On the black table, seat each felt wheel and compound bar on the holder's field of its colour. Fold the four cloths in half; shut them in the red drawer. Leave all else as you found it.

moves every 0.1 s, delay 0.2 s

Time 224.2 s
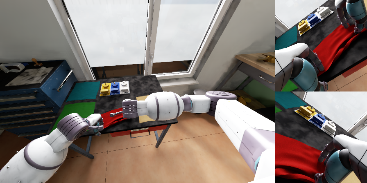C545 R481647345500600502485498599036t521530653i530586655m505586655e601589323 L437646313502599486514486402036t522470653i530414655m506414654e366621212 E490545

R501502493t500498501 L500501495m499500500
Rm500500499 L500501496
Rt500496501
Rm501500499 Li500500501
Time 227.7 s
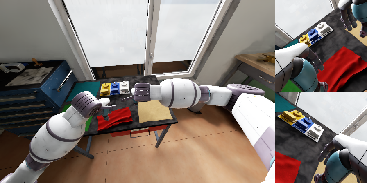C545 R498630357500600502485498599038t521529653i530587655m506587655e616576321 L452628331501599489514489402038t522471653i530413655m506413655e379626242 E490545

R539503504e534488477 L537503516
R538502505e533487476 L537502516503500500500
R539502505e531487475 L537503517
R539501505e530486474 L536502517503500500500
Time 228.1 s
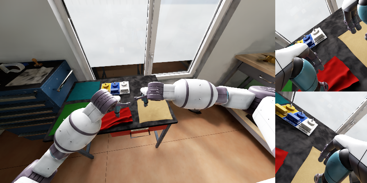C545 R514631359500600501485499599038t521529653i530587655m506587655e630571312 L468630339501600492515492401038t522471653i530413655m506413655e391630253 E490545

R539503504e529486473 L536503517
R539502504e527485473 L537503516503500500500
R539502505 L537503516
R539502505 L537503516503500500500
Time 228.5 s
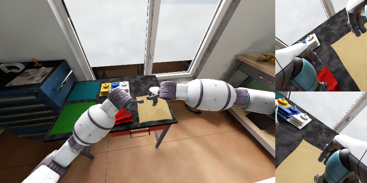C545 R530632361500600501485499599038t521529653i530587655m506587655e643566301 L483631346501600495515495401038t522471653i530413655m506413655e403632262 E490545

R539503505499500500500 L536502517503500501500e527498518
R538505504 L535506516503500501500e525498516
R532513504 L531513515503500500500e521500510
R525522502 L526523511
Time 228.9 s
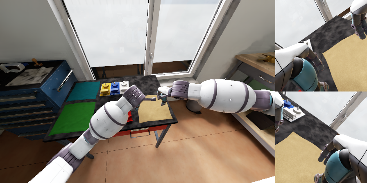C545 R546633363500600500485500599038t521529653i530587655m506587655e653560290 L498632353500600498515498401038t522471653i530413655m506413655e415632270 E490545

R514525502 L515525506
R505523501 L505525502
R500518499 L499519500
R500511500 L498512500
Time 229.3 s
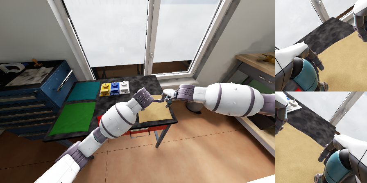C545 R554641364500600500485500599038t521529653i530587655m506587655e657558283 L507640357499600500515500401038t522471653i530413655m506413655e423633273 E490545

R500505500
L500502499
hold
hold
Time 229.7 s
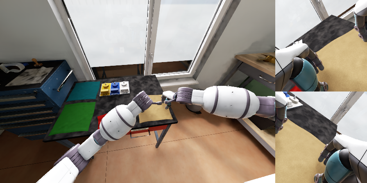C545 R554645364500600500485500599038t521529653i530587655m506587655e657560283 L506645357500600500515500401038t522471653i530413655m506413655e422634270 E490545

L500501500
R500503500 L500503500
R500506500 L500506500
R500508500 L500508500
R500507500 L500507500
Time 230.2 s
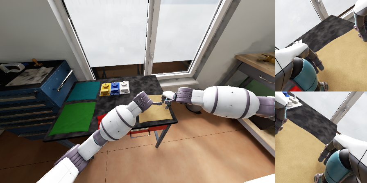C545 R554646364500600500485500599038t521529653i530587655m506587655e657560283 L507645357500600500515500401038t522471653i530413655m506413655e422635269 E490545

R500506500 L500506500
R500506500 Lm500499500
R500505500m499500500 L500504500
hold
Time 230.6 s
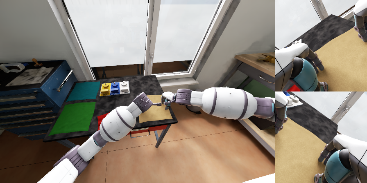C545 R554648364500600500485500599038t521529653i530587655m506587655e656561284 L507647358500600501515501401037t522471653i530413655m505414655e422635269 E490545

R500504500 Lm501499500
L500503500
hold
Rt500501501i500498500m500498500 Lt500499500i500502500m500501500
R501503500t501502500m500499500 Lt500497500
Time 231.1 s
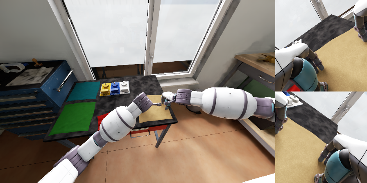C545 R554648364500600500485500599038t521529653i529587655m505587655e656561284 L507647357500600501515501401038t522471653i530413655m506413654e422635269 E490545

Rt501507499i500495499m500497499 Lt500492499i500505499m500502500
Rt501512498i500491498m501496499 Lt501488497i500508498m500504499
Rt501512498 Lt501486497i500510498m500505499
R500503499t501514497i500490498m500495499 Lt501486497i500511498m500506499
Rt501515496i500492498m500495499 Lt501488497i500508498m500507498
Rt501513496i500493498m500494499 Lt501488496i500509498m500508498
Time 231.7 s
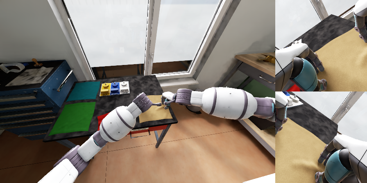C545 R554648364500600500485500599026t521535653i529579653m506583654e656561284 L506647357500600501515501401023t522460651i530420653m506414654e422635268 E490545

R500500500t501507498i500494499 L500500500500500500500t498512503i500494502m500497501
Rt500504499m500496499 Lt499507503i500496502m500499501
Rt500503500i500497500m500497500 Lt500499500i500501500m500501500
Ri500496500m500497500 Lt502484495i500510497m500506499
